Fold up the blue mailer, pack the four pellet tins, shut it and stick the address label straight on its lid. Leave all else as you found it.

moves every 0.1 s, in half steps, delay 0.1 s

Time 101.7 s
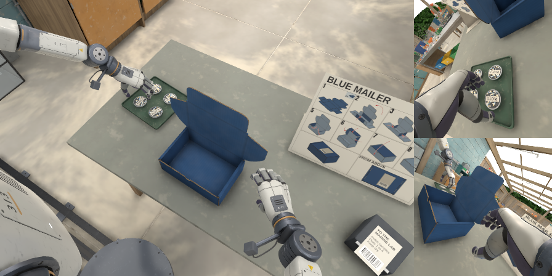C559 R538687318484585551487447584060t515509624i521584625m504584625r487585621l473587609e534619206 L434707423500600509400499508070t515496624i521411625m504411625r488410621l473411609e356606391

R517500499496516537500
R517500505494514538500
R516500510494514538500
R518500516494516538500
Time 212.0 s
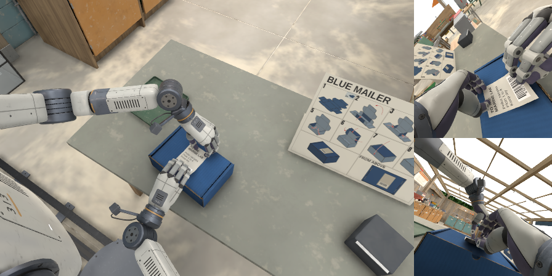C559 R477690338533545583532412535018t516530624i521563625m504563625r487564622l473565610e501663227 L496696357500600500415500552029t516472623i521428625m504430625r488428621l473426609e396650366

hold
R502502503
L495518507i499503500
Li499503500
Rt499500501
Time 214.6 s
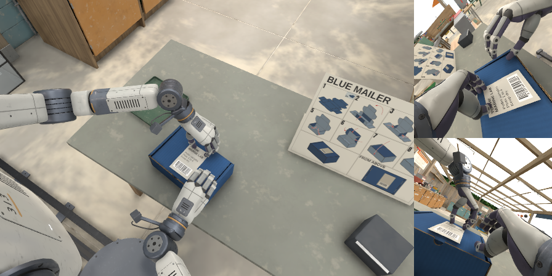C559 R496691328534560573539421547034t515522624i521571625m503571625r487572622l473573610e512653215 L496696357500600500415500552034t515478624i521428626m504429625r488428621l473426609e396650366

R500520503
R500514503
R500512503
Rt500496501
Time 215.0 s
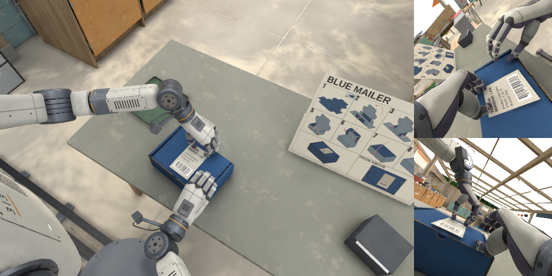C559 R496694327534560573540421547030t515526623i521571625m503571625r487572622l473573610e511654216 L496696357500600500414500552034t515478624i521429625m504429625r488428621l473426609e396650366

Rt500494502
Rt500492502
Rt500491502
Rt500490501
Rt500489501 L492516506501500504500
Rt500488501 L490514503501502504500
Rt500487501 L485514497501506502500
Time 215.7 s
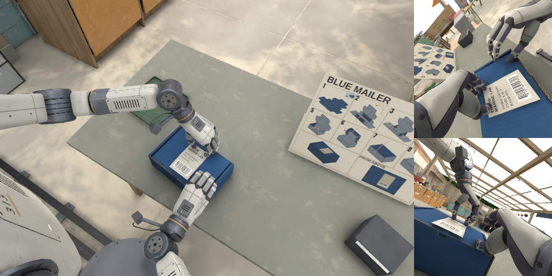C559 R496694327534560573540421547029t515527624i521571625m503571625r487572622l473573610e511654216 L496696357500600500414500552034t515478624i521429625m504429625r488428621l473426609e396650366

Rt500487501 L481512489500508500500
Rt500486501 L477512480497506500500i501502500
Rt500486502 L473512473t500501501i501500500
Rt499485502 L471512467498504501500t500502501i501496500
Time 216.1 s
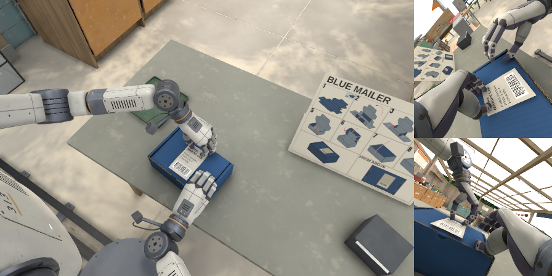C559 R496694328533560572540421547030t516526623i521571625m503571625r487572622l473573610e511654216 L494696356501600500416501554030t515476624i520434625m502428625r488428621l473426609e393651366

Rt499484502 L474512464t499502501i500495500m503501500
L473512463497504502500t498503501i500496501
Rt499484501 L473512463t497503501m504501501
Rt499483501 L473512463
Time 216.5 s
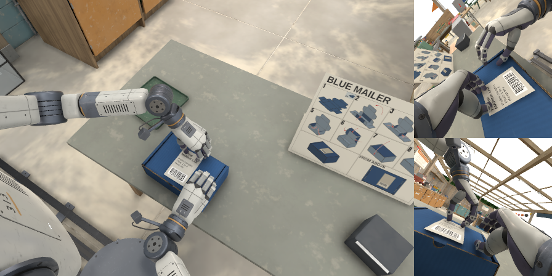C559 R495693328533560573540421547031t516525624i521571625m503571625r487572622l473573610e511654216 L489696352502600501416501554032t517476624i521429625m501429625r488429621l473426609e389652366

Rt498483501 L473512460t496503501m505501500
Rt498482501 L473512460t495503501m504500500
L473512460t495502500
Rt497481501 L475512461t494502500m504499500
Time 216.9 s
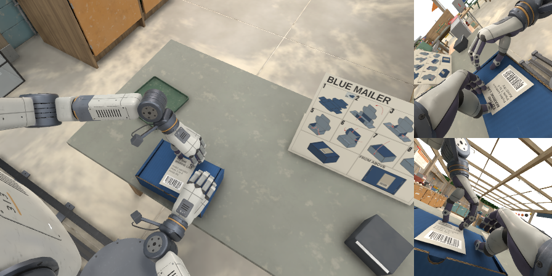C559 R495693328533560573540421547032t516525624i521571625m503571625r487572622l473573610e511654216 L485696347502600501416501554033t517478625i521429626m503430626r488428621l473426609e384654365

L480510478t502501500m500499500
Rt496480501 L486510486t504501500
L491510492t506501500m498499499
Rt496480501 Lt506500500
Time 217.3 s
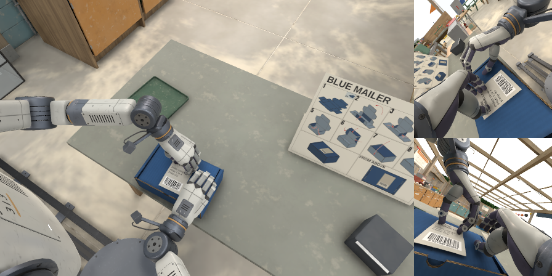C559 R495693328533560573540421547032t516524624i521571625m503571625r487572622l473573610e511654216 L481696341501600500417501556035t510479624i521429626m506429626r488428621l473426609e381655364

Rt496479501 Lt506500501m499500500
Rt495479501 Lt505499500
Lt505499500
hold
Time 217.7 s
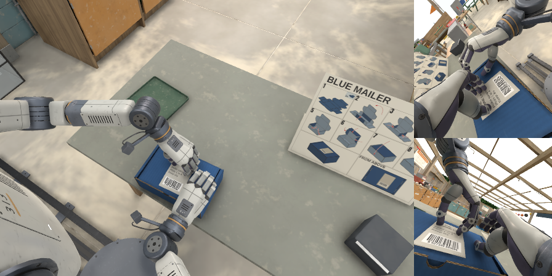C559 R495693328533560573540421547032t516524624i521571625m503571625r487572622l473573610e511654216 L480696340501600500417501556035t513479624i521429626m504429625r488428621l473426609e381655364

R505514503t498503501i500490500m501489500r500489500l500490500
R505510503t499501500i500499500m501499500r500494500l500495500
R505498503t500511498i499495499m500497499r500495500l500495500
R505480503t501519494i499491497m500495498r500496500l500496500
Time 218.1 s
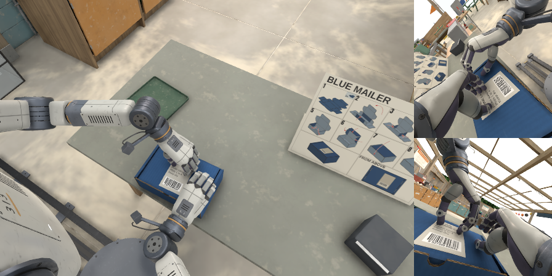C559 R495694328533561572540421547023t516528624i521566625m504565625r487565622l472567610e511654216 L480696340501600500417501556034t516478624i521429626m504429625r488428621l473426609e381655364

R494472489t501521493i499488497 L497508500
R476480463501496494500t501514495 Lt501499501i500499500
R456492441501494492500t498490505i501503503m500499502
R444502432503492490500i501503503m500500502e493492465 Lt501499500i499499499
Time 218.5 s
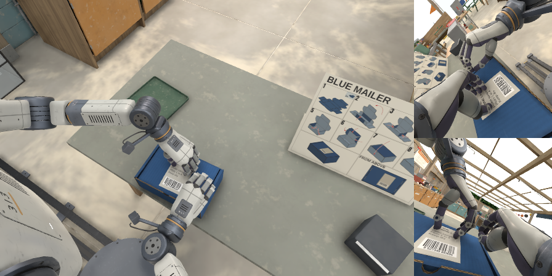C559 R494690325534560573538421548000t517546619i520558623m504560624r487561622l472563610e512653213 L480696340501600499417501556034t516478624i521429626m504429625r488428621l473426609e381655364

R436514438503492490500t499492503i500503501m500501501 Lt501499500
R434528455503490490500t500496501i500499500m500499500 Lt501499500i500501500
R428542470501490489500 Li500500501
R425550483501490489500
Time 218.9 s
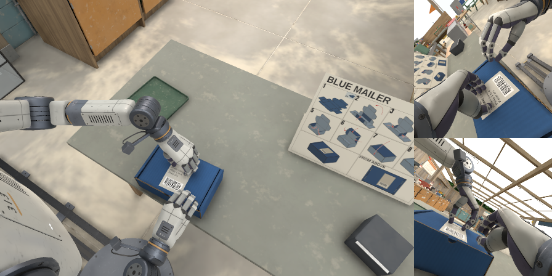C559 R481692313533557575530418548010t515536624i521561625m504561625r487561622l472563610e509653207 L480696340501600500417501556034t516478625i521428625m504429625r488428621l473426609e381655364

R431556493503492490500 Lt500499500
R447558506502494493500t500499500e461534531
R461554518m500501500e467530536
R478544527 Li501500500
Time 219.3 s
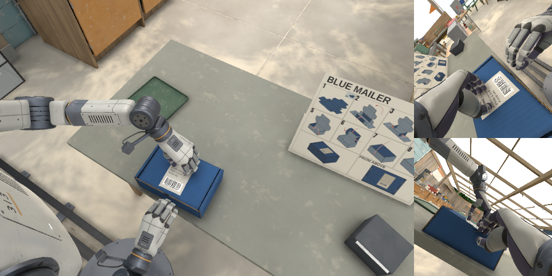C559 R467702311533553578521415548011t515534624i521560625m504560625r487561622l472563610e500660210 L480696340501600500417501556034t516477625i521429626m504429625r488428621l473426609e381655364

R494530531
R508514529
R514504527
R515502526
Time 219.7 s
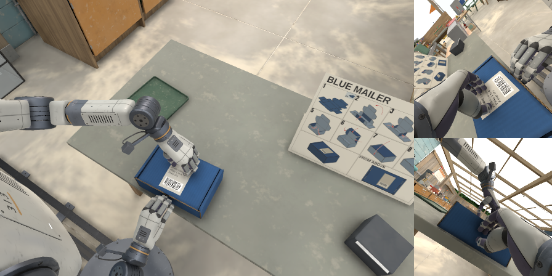C559 R465709316533552579520415548012t515533624i521560625m504560625r487561622l472563610e496664216 L480696340501600500417501556034t515477625i521429626m504429625r488428621l473426609e381655364

R518502532 Lt501500500
R518502532 Lt502500500
R518502532i500501500 Lt503500500
R516502530
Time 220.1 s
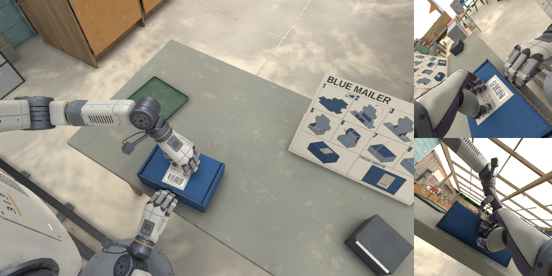C559 R467709321533552579520415548011t515533624i521559625m504559624r487561622l472563610e496664219 L480696340501600500417501556034t513478624i521429626m504429625r488428621l473426609e381655364

R516502530m500503501 Lt503500500
R516500530 Lt503500500
R517500528m499503501e510498520
R514500524m499503502 Lt502501500
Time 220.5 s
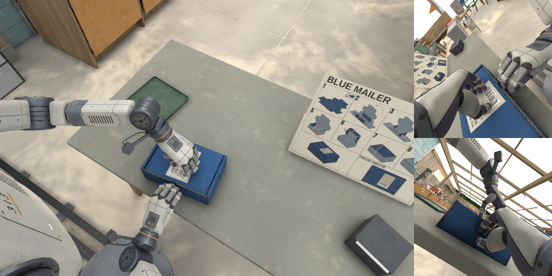C559 R470709327533553579520415548012t515533624i521560625m504559625r487561622l472563610e497664222 L480697340501600500417501556033t515477624i521429626m504429625r488428621l473426609e381655364

R512500521 Lm500499500
R510500515
hold
R502500503m500503501 Lt501501501
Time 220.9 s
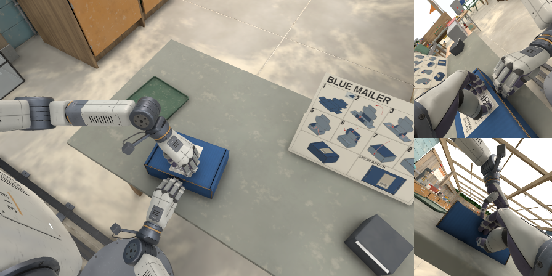C559 R472709330533553578520415549012t515533624i521560625m504560626r487561622l472563610e498664225 L480697340501600500417501556034t516478624i521429626m504429625r488428621l473426609e381655364

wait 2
L500508500
Rm501503501 L500510500t500501500
L500512500
L498514501
L498514501
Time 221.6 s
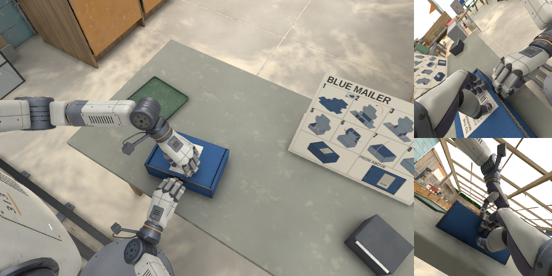C559 R472709330533553578521415548012t515533624i521560625m505560626r487561622l472563610e498664225 L480697340501600500417501556035t516478624i521429626m504428625r488428621l473426609e381655363

Lt500499500
hold
Rm499503500
L498514501m500501500
R501500502t500488500i500514500m499512500r500512500l501509500 L498512501t499511501i500490500m500489500r500489500l500492500
R499500496t500483500i500521500m500521500r501512500l499516500 L498508501t499513501m500487500
R496500488t500486500i500522500m500522500l500514499 L498498501t499515500m500486500l500493500
R491498476i500518499m500519499r500508500l500508499 L497486502t501514500m500495500l500496500
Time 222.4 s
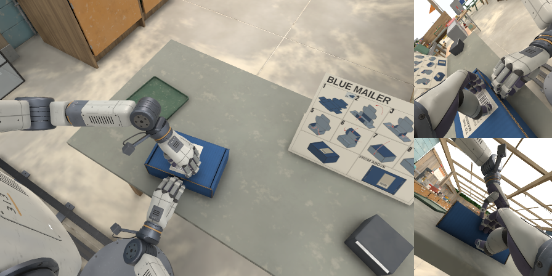C559 R472709330533553578521415549030t515524624i521569625m504569625r487570622l473571610e498664225 L481697340501600500417501556046t514481625i522421626m504420625r488420622l473420609e381655364

R491492466m500504500 L495470507m500501500
R498484458i500499500m500495501 L487458510t501498500m500504500
R515470458i500493501m500492501 L472452519t500495500
R536454462i500492501m500494500 L454448536t500495500
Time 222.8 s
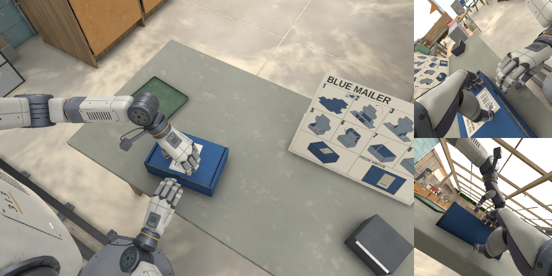C559 R471707324533553578521415549052t515517624i521585624m504583625r487577622l472579609e499663220 L479692341501600499417501556061t515494625i522419626m504416625r488418621l473416609e380654365

R551442465e555454460 L440446547t500497500
R557436465 L432444553
R554440468i500499500 L434448549
R549446472 L443452545
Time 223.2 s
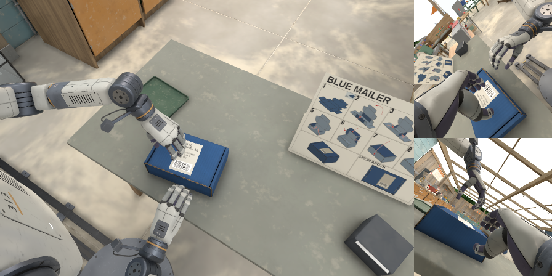C559 R480696316533553578521415549046t515517624i521578625m504577625r487577622l472579609e508654211 L468681350501600499417501556055t515489625i522419626m504418625r488418621l473416609e369647371

R540458476 L456462535
R528472483 L472474522
R514484492 L484488512
hold
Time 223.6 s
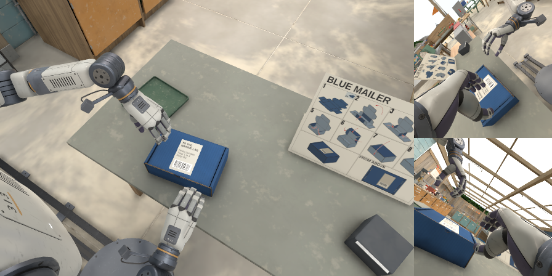C559 R488687311532553578521415549045t515517624i521577625m504577625r487577622l472579609e515646204 L459673357501600499417501556055t515489625i522419626m504418625r488418621l473416609e360641375

hold
hold
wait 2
R499500498
hold
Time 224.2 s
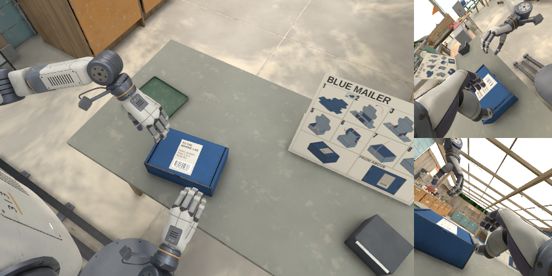C559 R489686311533553578521415549045t515517624i521577625m504577625r487577622l472579609e515645203 L458672358501600499417501556055t515489625i522419626m504418625r488418621l473416609e360641375

hold
hold
hold
hold
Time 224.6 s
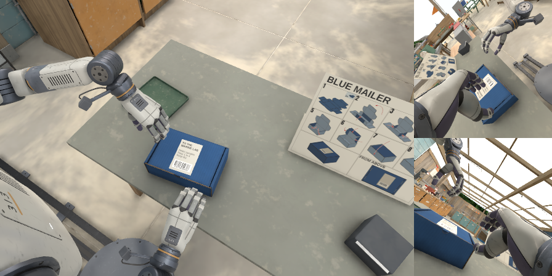C559 R488686311533553578521415549045t515517624i521577625m504577625r487577622l472579609e515645203 L458672358501600499417501556055t515489625i522419626m504418625r488418621l473416609e360641375

hold
hold
hold
hold
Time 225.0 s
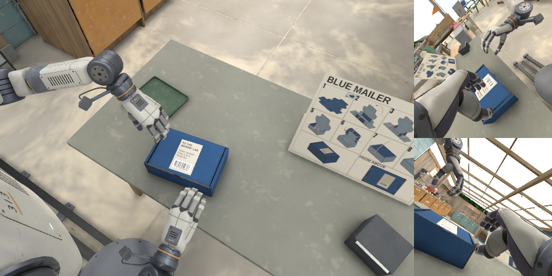C559 R488686311533553578521415549045t515517624i521577625m504577625r487577622l472579609e515645203 L458672358501600499417501556055t515489625i522419626m504418625r488418621l473416609e360641375

done
